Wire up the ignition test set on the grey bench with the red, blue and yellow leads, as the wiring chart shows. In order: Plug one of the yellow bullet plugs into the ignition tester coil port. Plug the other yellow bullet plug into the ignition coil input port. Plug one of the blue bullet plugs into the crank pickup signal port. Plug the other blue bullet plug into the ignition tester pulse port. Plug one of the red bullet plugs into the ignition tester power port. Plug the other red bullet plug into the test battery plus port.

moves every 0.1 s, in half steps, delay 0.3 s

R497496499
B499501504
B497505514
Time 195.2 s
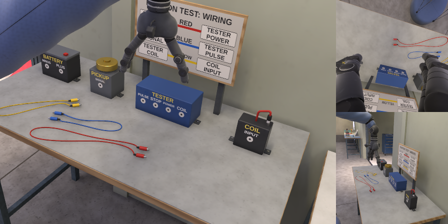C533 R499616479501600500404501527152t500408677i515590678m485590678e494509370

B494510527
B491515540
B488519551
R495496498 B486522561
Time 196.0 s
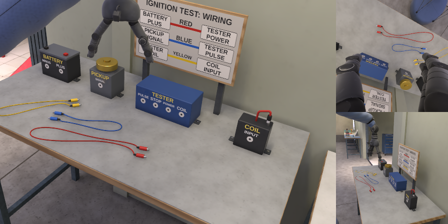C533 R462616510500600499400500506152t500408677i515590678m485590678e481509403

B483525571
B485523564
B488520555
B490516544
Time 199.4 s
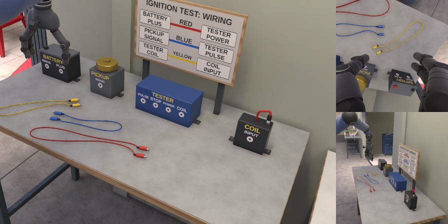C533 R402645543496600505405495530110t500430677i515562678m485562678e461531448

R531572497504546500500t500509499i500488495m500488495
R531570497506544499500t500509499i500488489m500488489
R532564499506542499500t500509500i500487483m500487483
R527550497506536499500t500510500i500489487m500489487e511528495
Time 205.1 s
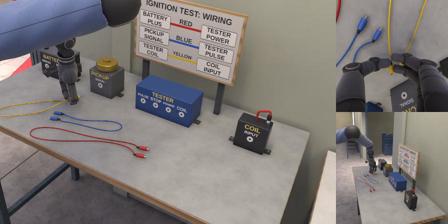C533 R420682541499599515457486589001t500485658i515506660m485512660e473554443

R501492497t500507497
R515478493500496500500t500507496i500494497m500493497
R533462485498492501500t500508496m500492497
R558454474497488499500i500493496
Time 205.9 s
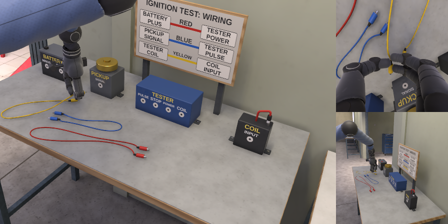C533 R430675538499599514451488586000t500486659i515505660m485511660e470541434

R599496458497486497500t500512493m500490495e488466468
R597496457497486497500i500490494e487468475
R597496457497486497500m500489495
R597496457497484497500t500513492i500490494m500488494
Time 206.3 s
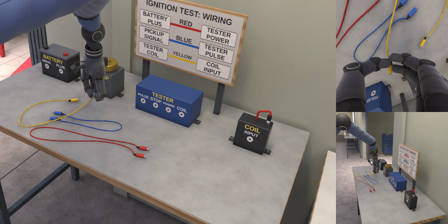C533 R448673531498599511442490581000t500486659i515504660m485511660e469534426

R597496457497484497500
R596496459498486496500t500514491i500490493
R597496457498486496500t500515490i500489493m500487493
R597496457498486495500
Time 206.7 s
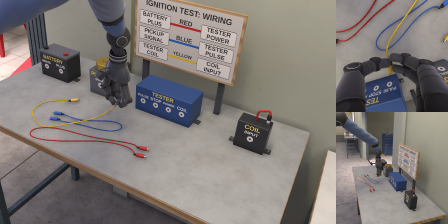C533 R472673520498600507432493573000t500487659i515503660m485511660e465526419

R597496457496486495500t500516490i500489493
R596498459497486497500
R592500461498486496500
R578504474498488496500
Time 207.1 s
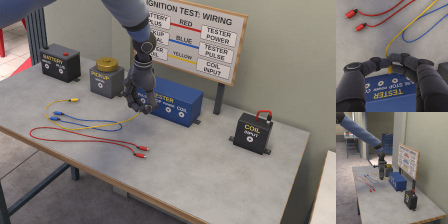C533 R491673512499600506425495566000t500487659i515501659m485511660e464524417

R560510488498492496500
R540520502498496496500
R527524512
R517522519
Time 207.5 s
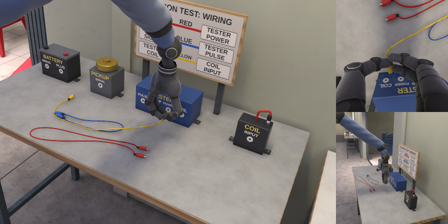C533 R512674505500600503418498558000t500487659i515501660m485511661e464525420

R510520517
R505510511
hold
hold
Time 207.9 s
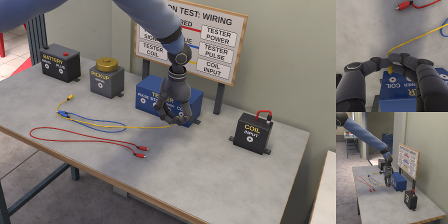C533 R518679508501600503418499557000t500487659i515501660m485511661e467530425

R498498496
R499498498
R499498498500498500500
hold
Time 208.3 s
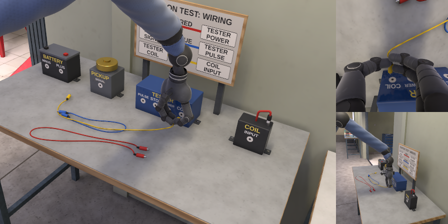C533 R519680509501600503418499557000t500487659i515501660m485511661e467531425

hold
hold
R501496502502492499500m500485492
R503496507503482497500
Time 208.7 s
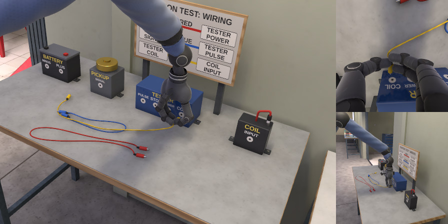C533 R519681509501600503417499556000t500487659i515501660m485511661e467531426

R505498511505480496500
R506498513505482496500
R507496510
R504496509502496499500
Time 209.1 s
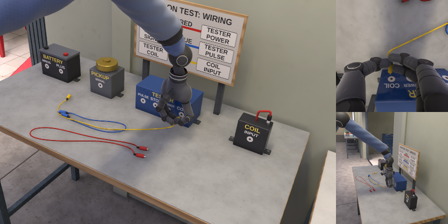C533 R519681510502600504413500549000t500487659i515501660m485511661e467531426

R504500509
R504502509500500500500
R503500507
R503496507
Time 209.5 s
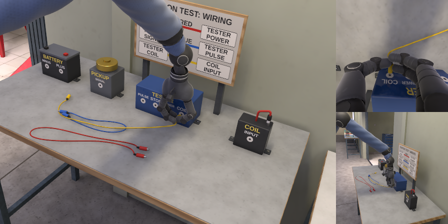C533 R521681513503600506410500543000t500487659i515501660m485511661e467532428

R506494508
R508494512
R508496514
R508496514
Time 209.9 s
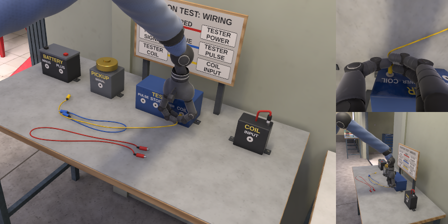C533 R522682514503600505410500543000t500488659i515501660m485511661e467533429

R506496513
R507494515
R508496514
R508496514
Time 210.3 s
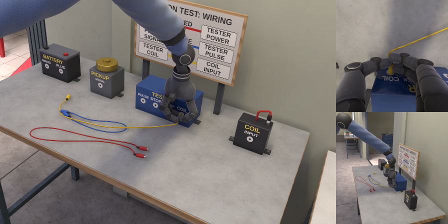C533 R523682515503600505410500543000t500488659i515501660m485511661e467534431

hold
hold
R505496511t500512492i500492495m500487494
R503496507t500510493i500494495m500489494
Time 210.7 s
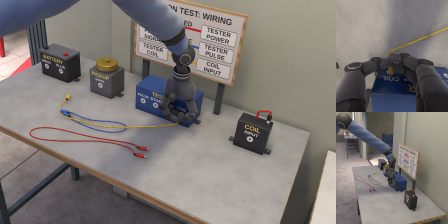C533 R523682515503600505410500543000t500488659i515501660m485512661e467534431

R503496503t500505496i500501498m500494496
R500496500t500496498i500512500m500504498
R500496500t500489501i500516500m500510499
R500496500t500487502i500519501m500511500
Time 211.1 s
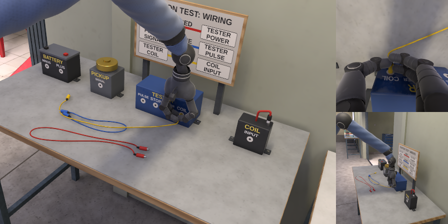C533 R523682515503600505410500543000t500488659i515501660m485511661e467534431

Rt500487503i500514501
R497496497t500495500i500507501
Rt500500498m500501500
Rt500502499
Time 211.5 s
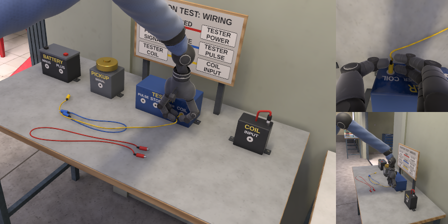C533 R523682516503600506410500543020t500477660i515519660m485521660e467533430

hold
hold
R488478483t500496500i500505500m500504500e495488498
R474460470
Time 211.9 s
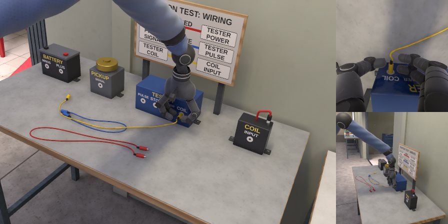C533 R523682515503600505410500543025t500475659i515523660m485523660e467533430

R449450475500496500500m500504500
R426460491501492502500i500501500
R408476515502488504500t500499500
R395492536502486504500
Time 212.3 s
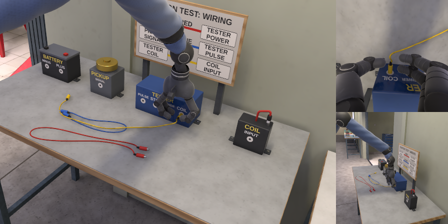C533 R519677512503600506410501543032t500472659i515527660m485526660e464526425

R389498545502486504500
R387498546502486505500
R388496543502486505500
R388496543502486504500
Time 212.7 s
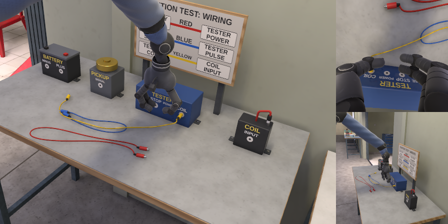C533 R499673517501600507406499535034t500471659i515527660m485527660e462522424

R390496543502486504500e500512535
R390496543502486505500
R388496543502486505500
R388496543502484505500
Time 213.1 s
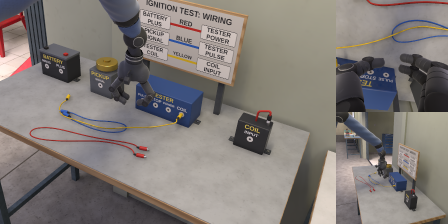C533 R474673527498600508403496525034t500471659i515527660m485527660e461523429

R390498543502486504500
R388496543502486504500
R388498543502486505500e500530555
R392500542502486505500
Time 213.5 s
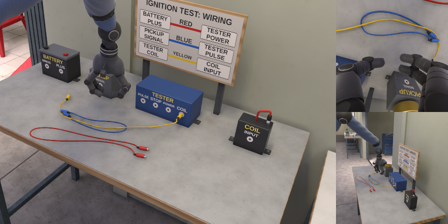C533 R454673536495599509401494515034t500471659i515527660m485527660e462525435

R408510535502486504500
R428520526502488504500
R445532518502490504500
R458538514502492504500
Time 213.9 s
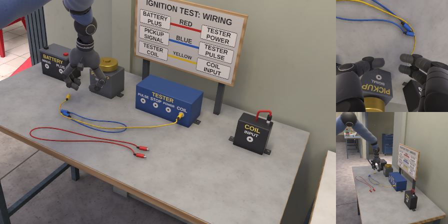C533 R427674547491599509400491504034t500471659i515527660m485527660e461532449

R469538509502494504500
R476532504501496502500
R486518502
R493504499501498502500
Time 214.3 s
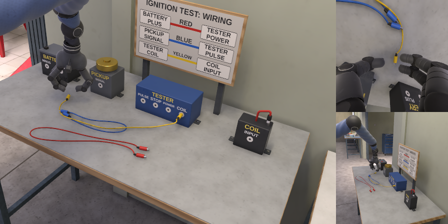C533 R417680551489599509401490497034t500471659i515527660m485527660e462538455

R498498496
hold
hold
hold
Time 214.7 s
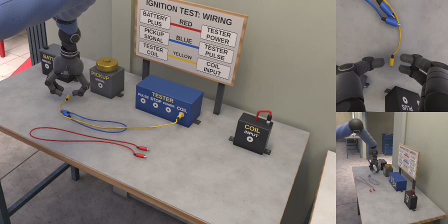C533 R414685552488599508401488495034t500471659i515527660m485527660e462542458

hold
R496510500502500499500t500506500i500495500m500495500e499510512
R492524501
R494526501i500495500m500495500
R496518500t500503500i500496500m500496500
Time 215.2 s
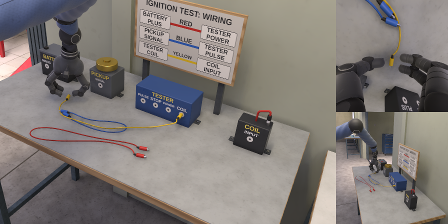C533 R414686552488599509401488494032t500472659i515526660m485527660e462543459

R497514497m500497500
R498512496t500499499i500498499m500498499
Rt500504497i500495498m500495498
Rt500501499i500498499m500499499
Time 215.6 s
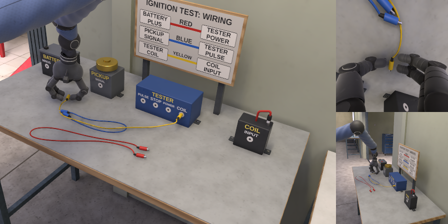C533 R413691553488599509401488494021t500478659i515521660m485521660e463545461

Rt500504499i500497499m500497499
Rt500507497i500494498m500494498
Rt500503501i500496501m500497501
Rt500502503m500497502
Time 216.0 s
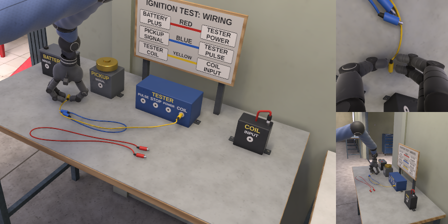C533 R413693552488599509401488494016t500480657i515518659m485518659e463547461

Rt500496503i500497502m500502502
Ri500496501
Rt500497500i500495500
Ri500495500
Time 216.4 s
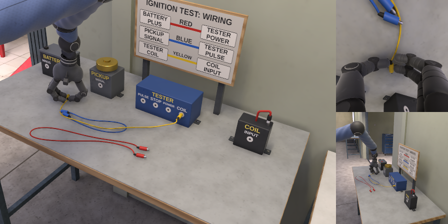C533 R413693552488599509401488494009t500483659i515514660m485515660e463547461

Ri500495500m500501500
Ri500495500
R499498498501500497500i500495500
Rt500502500i500497500m500499500
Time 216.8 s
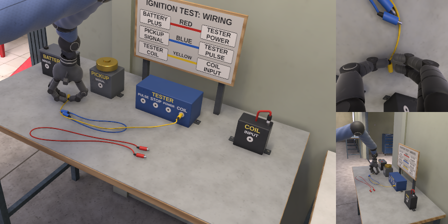C533 R413693552488599509401488494010t500480659i515509660m485517660e463547461

R499500498500500500500t500505498i500498498m500497498
Ri500498498
Rt500504499m500497499
hold
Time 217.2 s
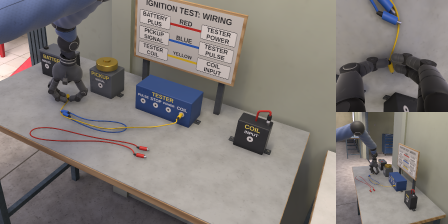C533 R413693553488599509401489495007t500482658i515506660m485516660e463547462

R498496496
R498490496
R499484498i500497499
R499472498m500498500
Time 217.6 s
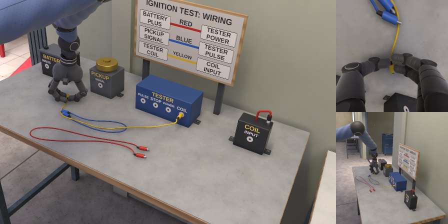C533 R413693553488599509401489495003t500485657i515506660m485515659e463547462

R498464496t500502500i500498500m500498500
R497456497t500502499i500498499m500498499
R497462499t500504501i500499501m500496501
R499478498t500504501i500503501
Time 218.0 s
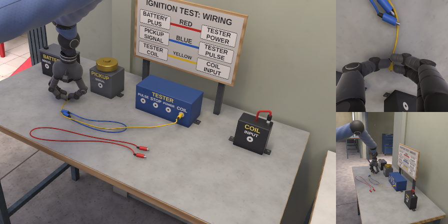C533 R413688552488599509401489495000t500486657i515504659m485513659e463544460

Rm500496501
Rt500502499i500501499m500498499
R499496498t500505496i500496497m500496497
R498482496t500501501i500501502m500501501
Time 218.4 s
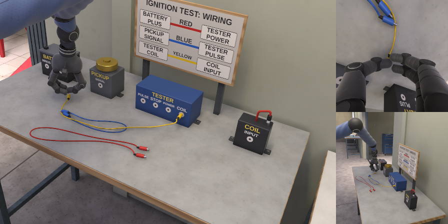C533 R413684552488599509401489494000t500490658i515505660m485509660e462541458

R498462496t500484513i500514509m500515509
R498442496t500469519i500531518m500533518
R498430496t500465515i500538516m500536516
R499424498
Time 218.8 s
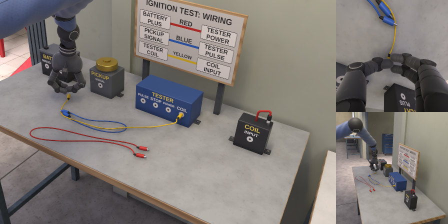C533 R413680552488599509401489494000t500488661i515508662m485511662e462539457

R499424498
R499436498e487466486
R499452498t500498499m500501500
R499472498
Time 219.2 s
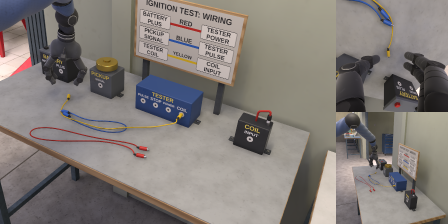C533 R413665552488599509401489494069t500454677i515545678m485546678e460531451

R499488498t500499500
R499494498
hold
hold
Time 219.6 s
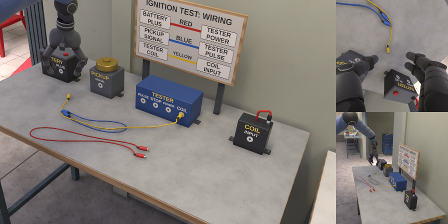C533 R413659552488599509401489494072t500452676i515546678m485546678e458526449

hold
hold
R499518498500496500500t500505493i500495491m500494491
R500538500500492500500t500510488i500489482m500488482
R503550501500490500500t500511484i500489484m500489484
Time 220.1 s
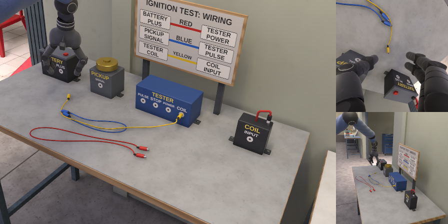C533 R413659552488599509401489494072t500452676i515546678m485546678e458526449

R503548501502488499500t500510489i500490491m500490491
R502550499502488499500i500497497m500497497
R502550499500488500500t500504498i500496499m500495500
R502550499500488500500t500503499i500496500e505532526
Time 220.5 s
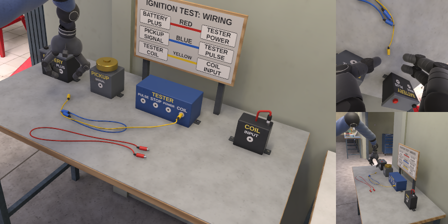C533 R414669553488599508401489487045t500465661i515533661m485533661e459532454

R503548501502490499500t500495504i500497499m500498499e505530522
R503544501502490499500t500502500i500498500m500498500e506530519
R502534499501492502500m500499500e506528517
R499518498
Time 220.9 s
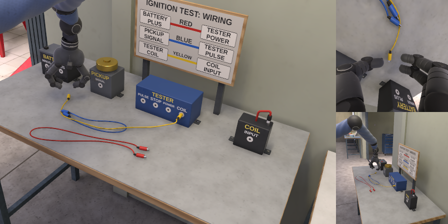C533 R414680553487599507403489479037t500468659i515528660m485528660e460537459

R499504498502498499500
hold
hold
hold
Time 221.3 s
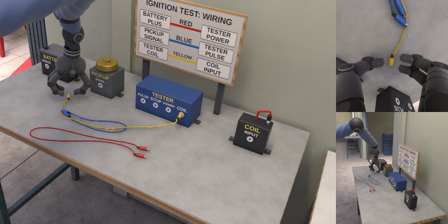C533 R415686554486599506404488475034t500471659i515527660m485527660e461540461

R499498498
hold
hold
R498496496
hold
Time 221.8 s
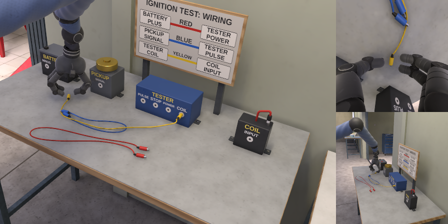C533 R415686554487599507404489474034t500471659i515527660m485527660e461540461

hold
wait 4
R498510496t500504500i500495500m500495500
R496524495500502500500
R494524496t500504500i500495500m500495500
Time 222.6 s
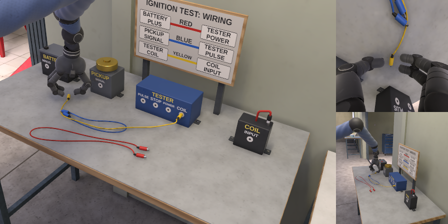C533 R415686554487599507404489474034t500471659i515527660m485527660e461540461

R496516495t500503500i500496500m500496500
R498512496500500500500t500503500i500497500m500497500
R498510496t500503500
R499506498t500500499m500498499
